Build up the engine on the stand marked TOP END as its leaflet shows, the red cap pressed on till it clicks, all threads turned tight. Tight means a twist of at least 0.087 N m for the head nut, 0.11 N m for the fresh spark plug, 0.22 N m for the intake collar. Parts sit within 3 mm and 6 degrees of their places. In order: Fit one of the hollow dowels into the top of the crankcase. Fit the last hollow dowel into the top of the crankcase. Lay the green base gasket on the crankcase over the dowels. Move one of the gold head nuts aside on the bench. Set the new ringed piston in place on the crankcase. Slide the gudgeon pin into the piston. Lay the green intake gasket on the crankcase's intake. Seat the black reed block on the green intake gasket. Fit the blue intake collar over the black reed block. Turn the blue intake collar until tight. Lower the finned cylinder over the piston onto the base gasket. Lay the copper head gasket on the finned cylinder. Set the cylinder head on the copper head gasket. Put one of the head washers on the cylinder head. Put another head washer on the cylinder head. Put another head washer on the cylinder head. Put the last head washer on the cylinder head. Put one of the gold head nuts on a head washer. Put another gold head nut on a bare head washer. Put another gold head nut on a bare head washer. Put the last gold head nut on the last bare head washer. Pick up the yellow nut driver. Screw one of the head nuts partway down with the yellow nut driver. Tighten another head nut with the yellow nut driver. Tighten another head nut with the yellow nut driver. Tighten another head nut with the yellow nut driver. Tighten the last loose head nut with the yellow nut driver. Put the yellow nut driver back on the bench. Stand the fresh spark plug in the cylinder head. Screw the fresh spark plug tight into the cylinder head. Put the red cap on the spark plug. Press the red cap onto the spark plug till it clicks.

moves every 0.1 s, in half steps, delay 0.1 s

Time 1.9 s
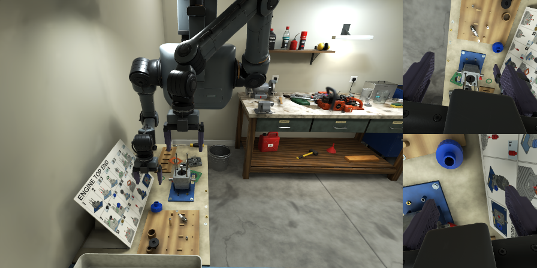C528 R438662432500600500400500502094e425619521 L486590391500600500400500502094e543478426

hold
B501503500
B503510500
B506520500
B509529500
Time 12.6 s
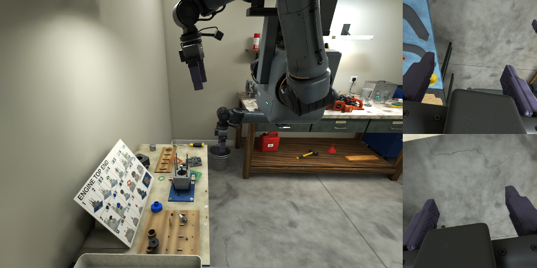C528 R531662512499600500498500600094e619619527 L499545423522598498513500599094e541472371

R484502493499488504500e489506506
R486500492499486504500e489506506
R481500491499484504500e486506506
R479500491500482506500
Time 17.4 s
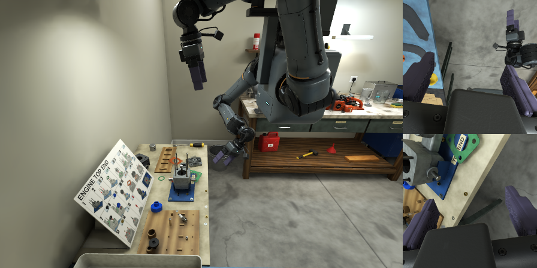C528 R526664472438578494560552561094e531605553 L499545423522598498514500599094e541472371

R509508476463528475500e464476485
R506500470460538473500e469476487
R504496473461540471500e468474484
R505494474465540470500e467476485
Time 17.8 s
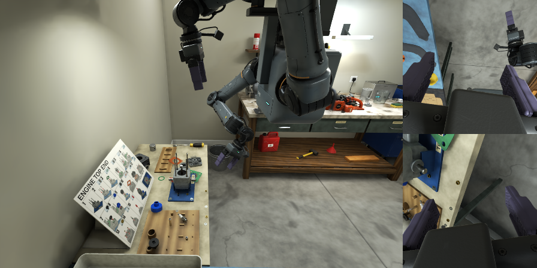C528 R529666468449584483575554539094e522599550 L499545423522598497513500599094e541472371

R507494479470542468500e470474485
R508494483474544469500e468470484
R508492488477544469500e470466485
R510490493481546468500e468466484
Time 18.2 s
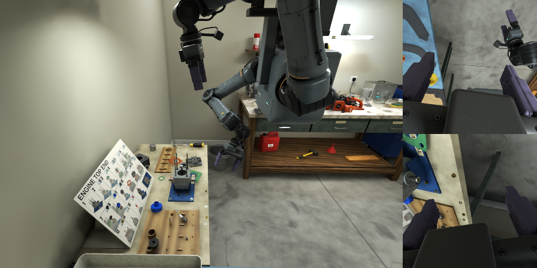C528 R530665464462589476592539501094e515593546 L499545423522598498513500599094e541472371

R508490497487548468500e468470481
R508490500489548468500e471466481
R510490507492550470500e473464485
R510488512497550472500e474462484
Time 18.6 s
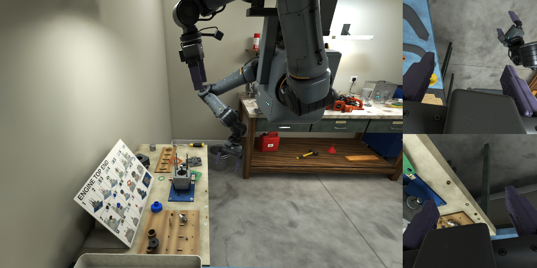C528 R532663463476594476592514464094e509586542 L499545423522598498514500599094e541472371

R509486514499552472500e477462484
R507486518504552473500e477460481
R508484521507554476500e477460481
R506484522509554479500e480462481
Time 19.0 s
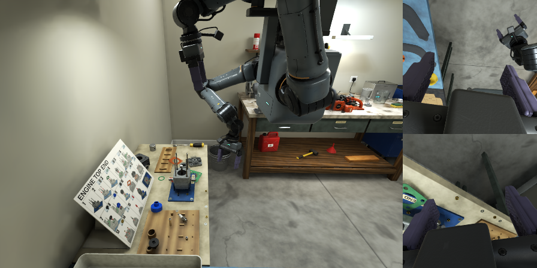C528 R535660466488598482573496431094e503577539 L499545423522598498514499599094e541472371

R506482528514554480500e481460479
R504480531517556483500e481458479
R502480532518558487500e483460483
R502478535520558491500e484460485
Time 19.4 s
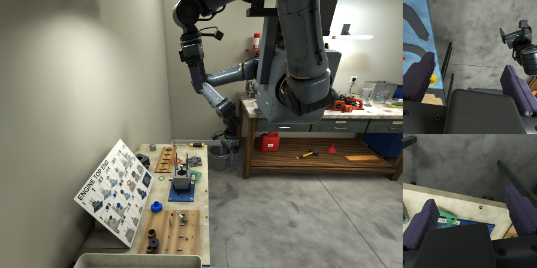C528 R536656472498600494538495408094e499569535 L499545423521598498513500599094e541472371

R501476537521558492500e487458482
R497474535524558495500e487458482
R492472531523558499500e490460482
R485470524520560505500e491460486
